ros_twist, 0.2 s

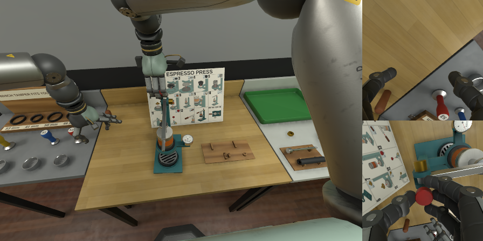R 576 13 317, 0 -5 -100, -98 19 -1, 20, tips 0 -18 144, 23 11 144, 0 20 146, -23 8 145. L 546 304 147, 3 1 -100, -64 77 -1, 74, tips 0 47 145, 23 -102 129, 0 -45 146, -23 -101 131. Base. Camera 133 -8 641, 67 -9 -74, -13 -99 0

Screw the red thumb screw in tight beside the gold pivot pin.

right_twist: {linear: {x: -0.002, y: -0.006, z: 0.002}, angular: {x: 0.01, y: -0.09, z: -2.07}}
right_gripper: {position: 0.005}
right_thumb: {thumb_x: 0.000, thumb_y: 0.000, thumb_z: 0.000}
right_index: {index_x: 0.000, index_y: 0.000, index_z: 0.000}
right_middle: {middle_x: 0.000, middle_y: 0.000, middle_z: 0.000}
right_ring: {ring_x: 0.000, ring_y: 0.000, ring_z: 0.000}
left_twist: {linear: {x: 0.000, y: 0.000, z: 0.000}, angular: {x: 0.00, y: 0.00, z: 0.00}}
left_gripper: {position: 0.075}
left_thumb: {thumb_x: 0.000, thumb_y: 0.000, thumb_z: 0.000}
left_index: {index_x: 0.000, index_y: 0.000, index_z: 0.000}
left_middle: {middle_x: 0.000, middle_y: 0.000, middle_z: 0.000}
left_ring: {ring_x: 0.000, ring_y: 0.000, ring_z: 0.000}
cmd_vel: {linear: {x: 0.000, y: 0.000}, angular: {z: 0.00}}
